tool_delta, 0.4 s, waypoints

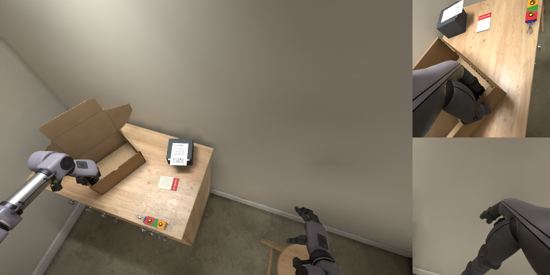R 324 790 107, -18 91 38, 41 -28 87, 96, tips 15 -12 123, 26 105 124, 5 106 125, -16 106 122, -40 102 103. L -494 825 282, -29 95 -15, -83 -32 -45, 5, tips 16 -34 124, 21 -56 125, 5 -53 125, -11 -47 120, -29 -51 110. Base. Camera 1765, 0 85 52, 100 0 0

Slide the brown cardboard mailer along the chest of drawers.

R500500500t500500500i500500500m500500500r500500500 L466511506498490534495t497469486i498521490m500505497r500501499l500500500
